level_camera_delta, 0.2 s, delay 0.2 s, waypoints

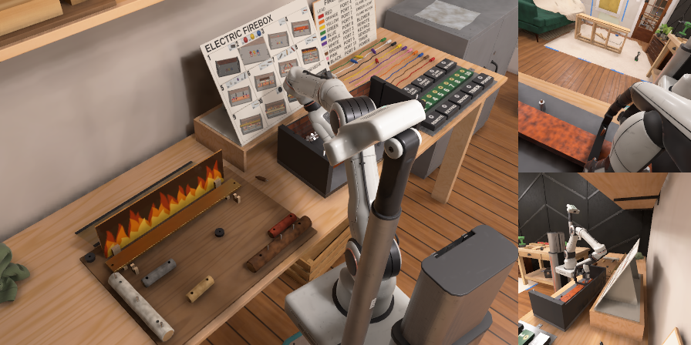R 286 1111 1326, 23 95 22, 65 2 -76, 60, tips 21 12 177, 21 122 178, 9 64 89, -15 61 79, -31 59 72. Base. Camera 1199, 0 68 73, 100 0 0

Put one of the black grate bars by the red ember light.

R500502500499499501485t501518499i502481499m500500500r500500500l501500501 B500500500
